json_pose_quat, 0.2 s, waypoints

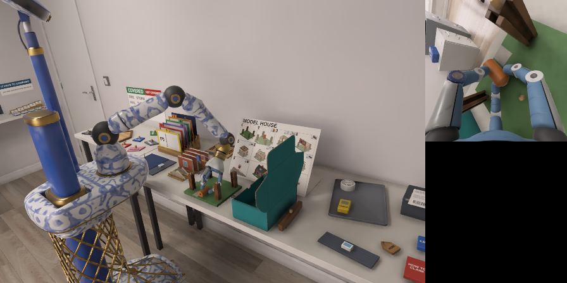R 312 -314 838, -71 1 -70, 70 0 -71, 30, tips 0 -22 147, 21 11 147, -21 11 147. Base. Camera -496 -1165 1548, 67 64 -38, 66 -75 -10
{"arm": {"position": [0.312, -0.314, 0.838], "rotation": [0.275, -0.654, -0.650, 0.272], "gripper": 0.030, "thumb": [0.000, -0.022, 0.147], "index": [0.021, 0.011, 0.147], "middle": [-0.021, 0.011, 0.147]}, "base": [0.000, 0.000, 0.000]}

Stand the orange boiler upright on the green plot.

{"arm": {"position": [0.311, -0.314, 0.838], "gripper": 0.012, "thumb": [0.000, -0.014, 0.142], "index": [0.009, 0.005, 0.140], "middle": [-0.008, 0.005, 0.140]}}
